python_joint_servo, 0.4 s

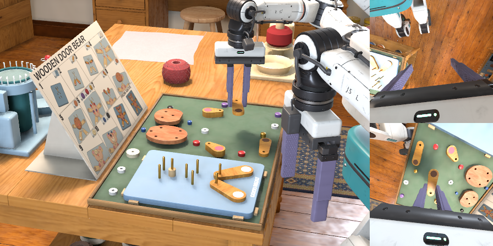R joints 88 102 -76 125 -83 100 -54, 281 -447 899, 0 0 -100, 98 -21 0, 27. L joints 115 46 -83 115 117 -104 74, 357 178 1020, 0 0 -100, 0 100 0, 128. Torso joints 274. Camera 750 1000 1601, -19 -87 -45, -98 21 1
right.servo_j([1.536, 1.784, -1.325, 2.189, -1.441, 1.741, -0.945])
right.gripper.move(0.027)
left.servo_j([2.005, 0.801, -1.454, 2.006, 2.037, -1.818, 1.283])
left.gripper.move(0.128)
torso.move(0.274)

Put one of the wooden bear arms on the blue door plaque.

right.servo_j([1.505, 1.470, -1.288, 2.180, -1.451, 1.747, -0.487])
right.gripper.move(0.000)
left.servo_j([2.004, 0.802, -1.454, 2.006, 2.038, -1.818, 1.282])
